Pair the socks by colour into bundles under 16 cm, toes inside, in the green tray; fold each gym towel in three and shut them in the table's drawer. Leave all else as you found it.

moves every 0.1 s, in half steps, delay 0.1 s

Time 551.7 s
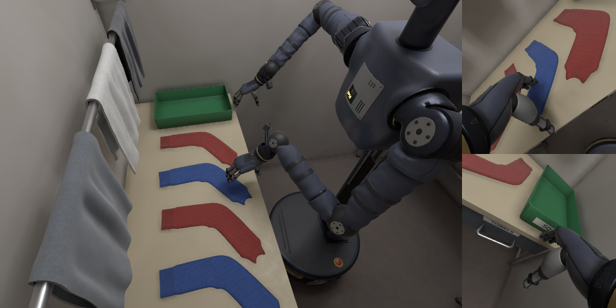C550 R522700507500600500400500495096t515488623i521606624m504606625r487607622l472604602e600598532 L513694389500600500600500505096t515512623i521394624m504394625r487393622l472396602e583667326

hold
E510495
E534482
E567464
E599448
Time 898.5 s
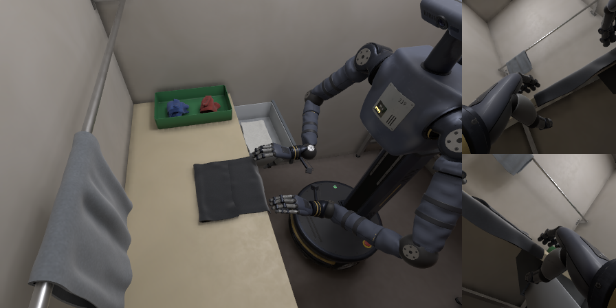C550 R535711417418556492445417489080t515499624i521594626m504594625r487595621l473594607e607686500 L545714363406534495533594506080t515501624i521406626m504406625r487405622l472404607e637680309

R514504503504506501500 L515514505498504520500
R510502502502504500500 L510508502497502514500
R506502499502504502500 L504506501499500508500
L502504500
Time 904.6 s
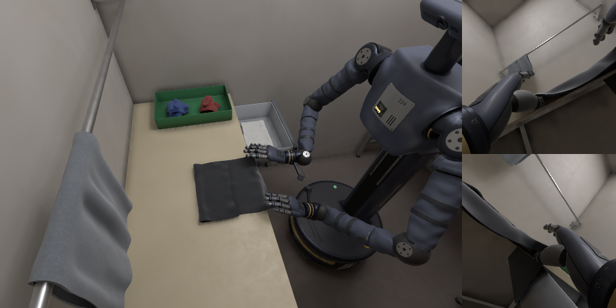C550 R527710416415553505447416490069t515549621i524630610m504636616r485631610l466616593e604688492 L537710362405530497529595506065t516446619i524370611m504364616r485369610l466383593e633679311

Rt501502499 L500496500t500498499
R500500500t504494502 L500498500
Rt507486504l499502498
Rt506488503l499501499
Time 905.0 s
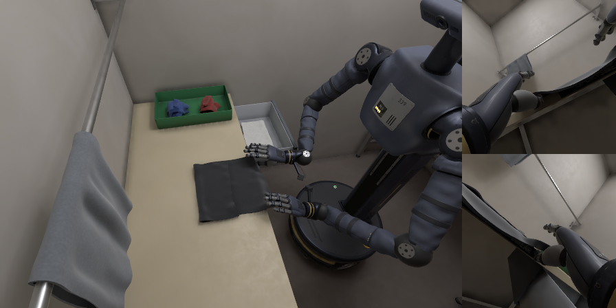C550 R527710416415553505447416490069t518549621i524630610m504636616r485631610l466616593e604688492 L537709362405530497530595506063t516444618i524370611m504364616r485369610l466383593e633679310

Rt504501500
Rt500509497 Lt500501501
Rt499510497
Rt499507498 Lt500501501
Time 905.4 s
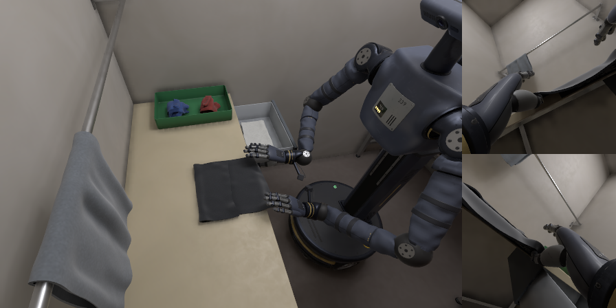C550 R527710416415553505447416490070t522548621i524630610m504636616r485631610l466616593e604688492 L537709362405530497530595506063t516445618i524370611m504364616r485369610l466383593e633679310

Rt501503499l500502498 Lt498502501
Rt501498500
Rt497490503l499500500 Lt500501500
Rt492489503l500499501
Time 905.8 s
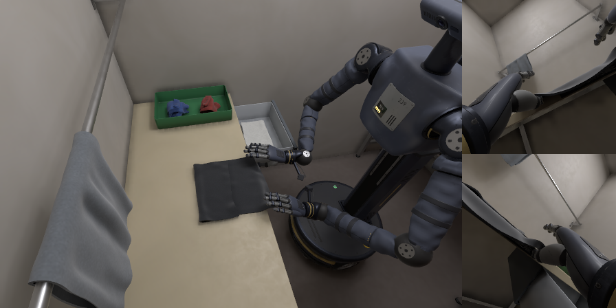C550 R527710416415553505447416490069t523549621i524630610m504636616r485631610l466617592e604688492 L537709362405530497530595506065t515447619i524370611m504364616r485369610l466383593e633679310

Rt492495502 Lt501499499
Rt496505499 Lt501498499
Rt499509497 Lt501498499
Rt501506498
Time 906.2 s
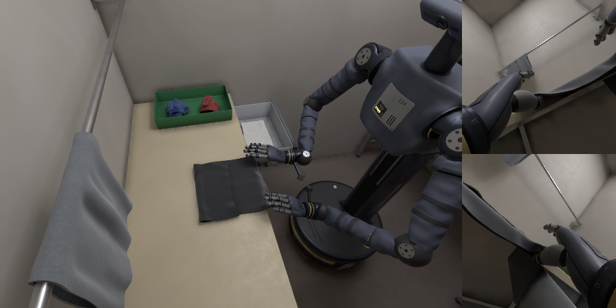C550 R527710416415553505447416490073t515545623i524630610m504636616r485631610l466616593e604688492 L537709362405530497530595506064t516446618i524370611m504364616r485369610l466383593e633679310

Rt506501500
Rt506500500
Rt504500500 Lt499500500
Rt501498501 Lt500501500
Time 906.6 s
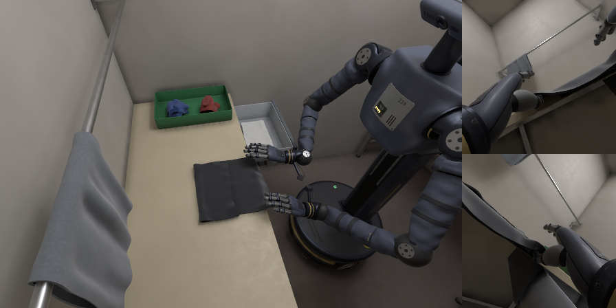C550 R527710416415553505447416490070t520548622i524630610m504636616r485631610l466617593e604688492 L537709362405530497530595506063t517445618i524370611m504364616r485369610l466383593e633679310

Rt501493502
Rt502495501
Rt501501499 Lt499500501
Rt500507498
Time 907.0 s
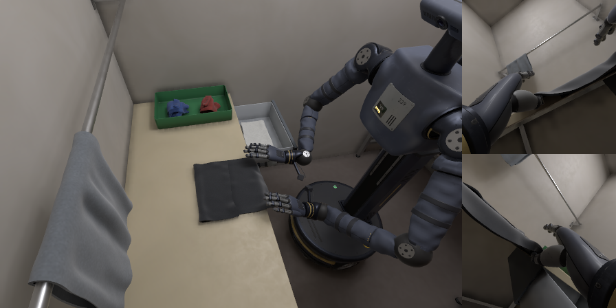C550 R527710416415553505447416490075t522543623i524630610m504636616r485631610l466616593e604688492 L537709362405530497530595506064t517446618i524370611m504364616r485369610l466383593e633679310

Rt499507498 Lt500501501
Rt499504499 Lt500502501
Rt504496501
Rt507487502 Lt499500500
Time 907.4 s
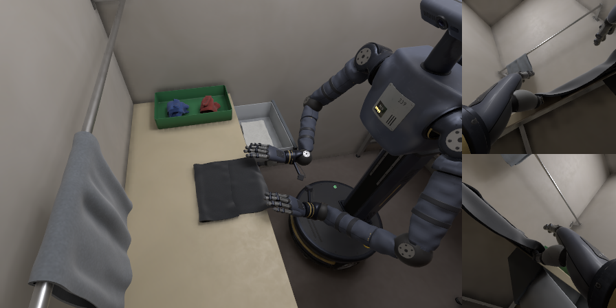C550 R527710416415553505447416490069t521549622i524630610m504636616r485631610l466617593e604688492 L537709362405530497530595506065t516447619i524370611m504364616r485369610l466383593e633679310

Rt505486503 Lt500499500
Rt499501500 Lt501499499
Rt496511497
Rt496512497 Lt500500499
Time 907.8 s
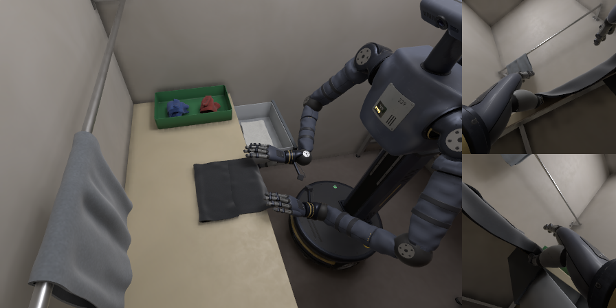C550 R527710416415553505447416490077t525541624i524630610m504636616r485631610l466616593e604688492 L537709362405530497530595506064t516446619i524370611m504364616r485369610l466383593e633679310

Rt497507498 Lt500499499
Rt499503499
Rt498496501
Rt496489502 Lt501499500
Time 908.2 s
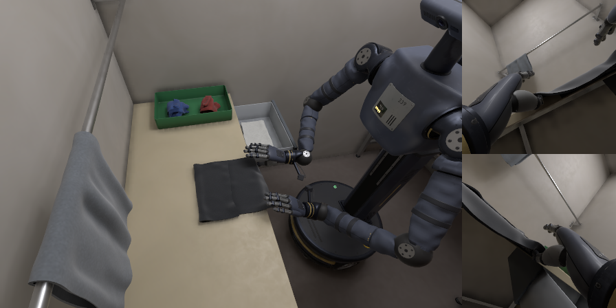C550 R527710416415553505447416489069t522549622i524630610m504636616r485631610l466617593e604688492 L537709362405530497530595506064t516445618i524370611m504364616r485369610l466383593e633679310

Rt499492502
Rt497503499 Lt500501501
Rt497510497 Lt498502501
Rt498509497
